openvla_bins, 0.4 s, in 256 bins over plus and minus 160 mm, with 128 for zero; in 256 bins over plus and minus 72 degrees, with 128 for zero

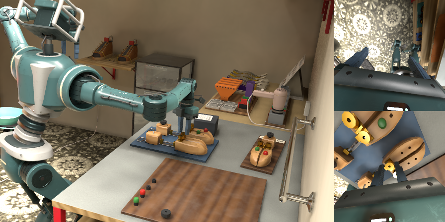R 75 88 1721, -7 94 32, 71 27 -65, 30. L -502 -295 2020, -7 94 32, 69 28 -66, 110. Base. Camera 728, 7 -94 -32

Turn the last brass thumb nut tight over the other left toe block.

128 131 129 129 116 124 70 128 128 128 128 128 128 255 128 128 128
